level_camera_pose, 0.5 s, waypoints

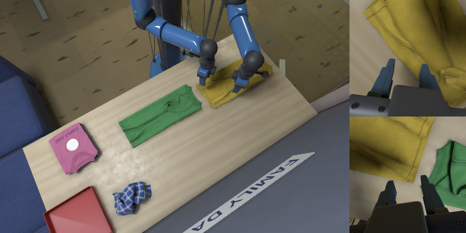R 152 901 473, 7 99 -11, -49 -6 -87, 46. L 307 891 431, 0 100 0, 28 0 96, 46. Base. Camera 993, 0 96 29, 100 0 0
R538725368507599489451494413046 L577723358500600500528500596046 B500500500

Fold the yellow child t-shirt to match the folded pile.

R539734372509599486419499441046 L562733346500600501578500562046
